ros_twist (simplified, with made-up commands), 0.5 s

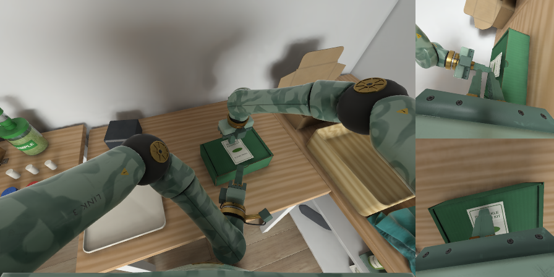R 551 -91 90, 10 4 -99, 38 -92 0, 0. L 397 -102 131, 96 -25 -9, -10 -4 -99, 14. Base. Head 0 52. Camera 114 0 654, 62 0 -78, 0 -100 0

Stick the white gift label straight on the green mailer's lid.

right_twist: {linear: {x: -0.036, y: -0.014, z: 0.024}, angular: {x: 0.00, y: 0.00, z: 0.00}}
right_gripper: {position: 0.000}
left_twist: {linear: {x: 0.000, y: 0.000, z: 0.000}, angular: {x: 0.00, y: 0.00, z: 0.00}}
left_gripper: {position: 0.014}
cmd_vel: {linear: {x: 0.000, y: 0.000}, angular: {z: 0.000}}
head: {pan: 0.00, tilt: 0.00}
